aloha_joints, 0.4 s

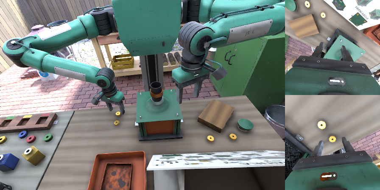R joints 88 51 -115 130 -109 71 -75, 403 -209 859, 0 0 -100, -39 -92 0, 65. L joints 94 35 -91 109 94 -91 96, 533 116 1035, -1 0 -100, 37 -93 0, 61. Torso joints 653. Base. Camera 912 -6 1392, -75 -8 -65, 0 99 -12
[1.648, 0.618, -1.580, 1.903, 1.648, -1.585, 1.668, 0.55, 1.531, 0.898, -1.999, 2.272, -1.903, 1.237, -1.301, 0.59, 0.653, 0.000, 0.000, 0.000]

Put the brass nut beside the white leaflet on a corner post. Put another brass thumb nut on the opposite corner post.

[1.528, 0.708, -1.637, 1.849, 1.516, -1.490, 1.781, 0.55, 1.531, 0.898, -1.999, 2.272, -1.904, 1.237, -1.301, 0.59, 0.653, 0.000, 0.000, 0.000]
